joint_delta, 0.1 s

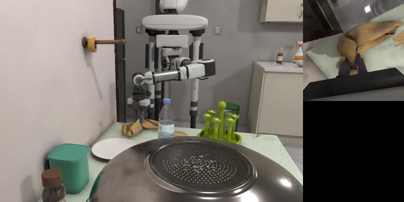R joints -44 93 97 117 91 82 118, 664 -107 45, 1 0 -100, 19 98 0, 20. Torso joints 620. Camera 1884 212 515, -94 -19 -28, -20 98 1

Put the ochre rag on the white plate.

R482537445498441533521490
